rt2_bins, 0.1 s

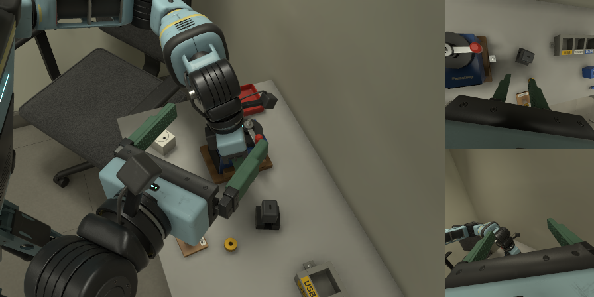R 438 -103 496, 57 82 -7, 82 -56 12, 110. L 514 73 156, 28 -19 -94, 2 -98 21, 37. Base. Camera 417 -403 884, 7 58 -81, 100 -6 4

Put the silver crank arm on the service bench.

0 128 128 128 128 128 128 0 132 145 133 130 113 107 169 128 128 128
